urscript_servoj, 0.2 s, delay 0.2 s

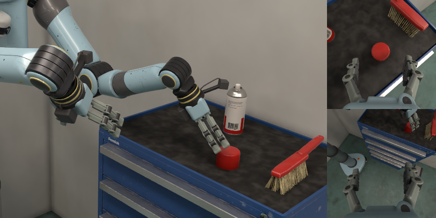R joints 78 -6 23 41 -108 80, 621 -29 218, -25 62 -74, 90 43 6, 104. L joints 42 5 71 -22 -89 -137, 660 381 79, 36 44 -82, 77 -64 0, 104. Torso joints 562. Camera 1443 -688 677, -63 68 -37, 72 70 6
servoj([1.3626, -0.1077, 0.3978, 0.7235, -1.8918, 1.3959]) # right
rq_move(0) # right
servoj([0.7384, 0.0824, 1.2462, -0.3778, -1.5480, -2.3850]) # left
rq_move(0) # left
set_torso([0.562])

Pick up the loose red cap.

servoj([1.3709, -0.1079, 0.3816, 0.7221, -1.8853, 1.3906]) # right
servoj([0.7424, 0.0974, 1.1921, -0.3641, -1.4992, -2.3719]) # left
